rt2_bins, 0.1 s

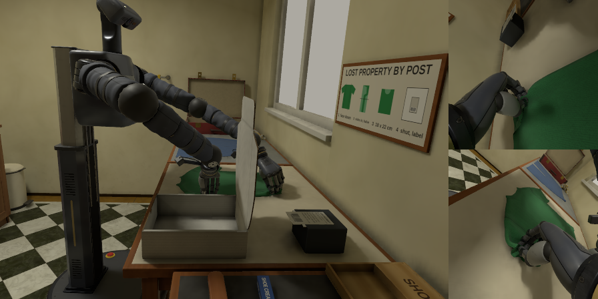R 433 -166 14, 0 5 -100, -7 100 5, 0, tips 16 46 120, 21 58 125, 4 55 123, -12 55 122, -28 57 109. L 699 -72 15, 27 5 -96, -40 91 -7, 0, tips 16 -45 120, 20 -59 125, 4 -57 124, -13 -54 122, -28 -56 110. Base. Camera 495 -1186 442, 0 97 -23, 100 1 5

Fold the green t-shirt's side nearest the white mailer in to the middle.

0 128 129 128 128 128 128 255 128 129 127 128 128 128 128 128 128 128 127 128 128 127 128 128 129 128 128 128 128 254 128 127 127 128 128 128 128 128 128 128 129 128 128 129 128 128 128 128
